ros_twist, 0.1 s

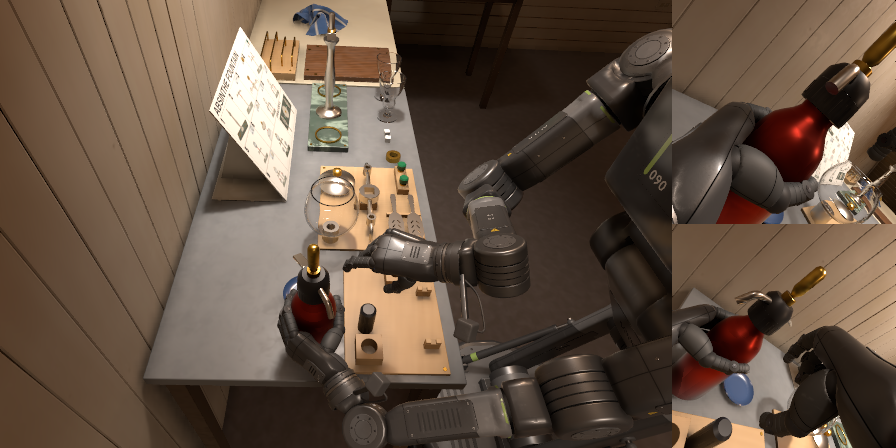R 487 -7 178, 34 -32 -89, 87 -25 42, 44, tips 15 6 124, 15 87 125, 6 43 74, -10 40 66, -21 39 60. L 580 -2 114, -10 -100 -1, -97 10 -22, 53, tips 31 -11 122, 22 -85 124, 4 -75 128, -12 -78 122, -27 -89 109. Base. Camera 590 401 762, -7 -67 -74, -100 5 4

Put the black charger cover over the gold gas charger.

right_twist: {linear: {x: -0.018, y: -0.009, z: -0.222}, angular: {x: 1.03, y: 0.80, z: -0.67}}
right_gripper: {position: 0.044}
right_thumb: {thumb_x: 0.000, thumb_y: 0.000, thumb_z: 0.000}
right_index: {index_x: 0.000, index_y: 0.000, index_z: 0.000}
right_middle: {middle_x: 0.000, middle_y: 0.000, middle_z: 0.000}
right_ring: {ring_x: 0.000, ring_y: 0.000, ring_z: 0.000}
right_little: {little_x: 0.000, little_y: 0.000, little_z: 0.000}
left_twist: {linear: {x: 0.003, y: -0.001, z: -0.002}, angular: {x: 0.00, y: 0.00, z: 0.00}}
left_gripper: {position: 0.039}
left_thumb: {thumb_x: 0.000, thumb_y: 0.000, thumb_z: 0.000}
left_index: {index_x: 0.000, index_y: 0.000, index_z: 0.000}
left_middle: {middle_x: 0.000, middle_y: 0.000, middle_z: 0.000}
left_ring: {ring_x: 0.000, ring_y: 0.000, ring_z: 0.000}
left_little: {little_x: 0.000, little_y: 0.000, little_z: 0.000}
cmd_vel: {linear: {x: 0.000, y: 0.000}, angular: {z: 0.00}}
